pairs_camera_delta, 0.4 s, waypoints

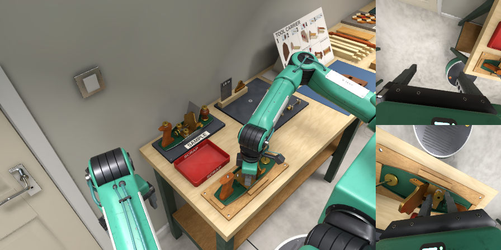R 216 190 987, 8 72 68, -23 68 -69, 33. L -134 238 690, 9 72 69, 72 -52 46, 110. Base. Camera 894, -9 -72 -69

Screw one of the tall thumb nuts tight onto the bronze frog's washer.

R: position x=+0 y=+0 z=+0 rotation rx=-3.6 ry=-32.4 rz=-31.0 | L: position x=+0 y=+0 z=+0 rotation rx=+0.0 ry=+0.0 rz=+0.0 | base forward=+0 left=+0 turn_left=+0.0
